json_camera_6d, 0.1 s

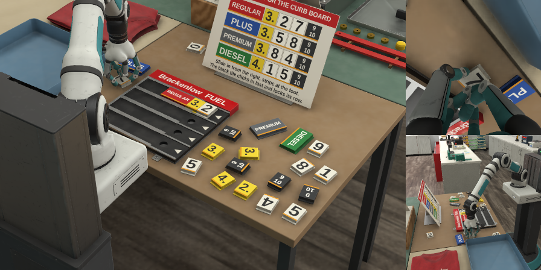R -268 -186 2231, -1 78 62, 71 -43 55, 42, tips 0 -26 148, -20 7 93, 16 25 147, -16 26 148, 13 4 121. Base. Camera 1280, 0 -78 -63
{"arm": {"position": [-0.268, -0.186, 2.231], "rotation": [-0.700, -0.450, 0.555, 0.714, -0.430, 0.552], "gripper": 0.042, "thumb": [0.000, -0.026, 0.148], "index": [-0.020, 0.007, 0.093], "middle": [0.016, 0.025, 0.147], "ring": [-0.016, 0.026, 0.148], "little": [0.013, 0.004, 0.121]}, "base": [0.000, 0.000, 0.000]}

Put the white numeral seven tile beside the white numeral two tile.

{"arm": {"position": [-0.269, -0.192, 2.225], "rotation": [-0.700, -0.450, 0.555, 0.714, -0.429, 0.553], "gripper": 0.027, "thumb": [0.000, -0.003, 0.135], "index": [-0.020, 0.006, 0.093], "middle": [0.013, 0.007, 0.140], "ring": [-0.012, 0.007, 0.140], "little": [0.014, 0.005, 0.119]}, "base": [0.000, 0.000, 0.000]}
